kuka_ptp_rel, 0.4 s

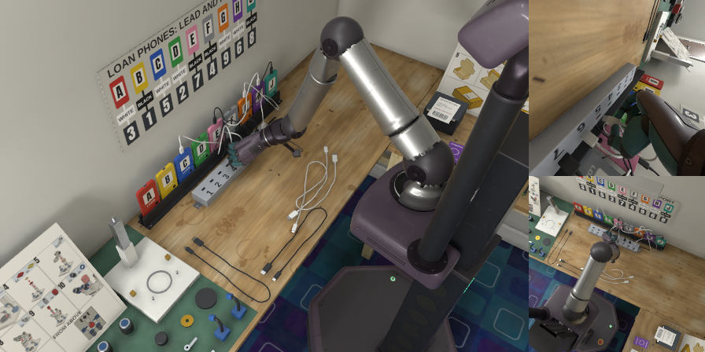R joints 0 54 3 107 -53 -44 -68, 613 129 71, 88 3 -48, -17 95 -25, 5, tips 18 32 107, 18 59 108, 7 45 64, -10 42 57, -22 42 52. Torso joints 685. Base. Camera -175 811 1168, 45 -47 -76, -72 -69 0

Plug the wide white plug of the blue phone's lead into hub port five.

PTP_REL {A1 -0.04, A2 0.04, A3 0.04, A4 -0.13, A5 0.01, A6 0.09, A7 0.05}
GRIP(0.0)
SET_thumb({thumb_x -1.0, thumb_y 0.0, thumb_z 0.0})
SET_middle({middle_x 0.0, middle_y 0.0, middle_z 1.5})
SET_little({little_x 0.6, little_y -1.0, little_z 1.1})
